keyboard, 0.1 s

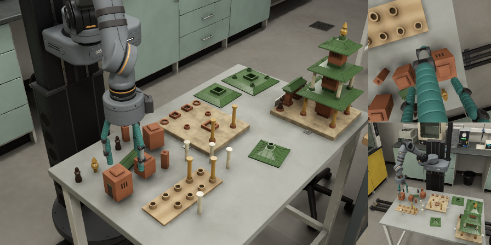R -144 727 891, 1 100 0, -30 0 -96, 87. Camera 856, 0 57 82, 100 0 0

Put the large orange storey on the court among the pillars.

> a6 f4 s7
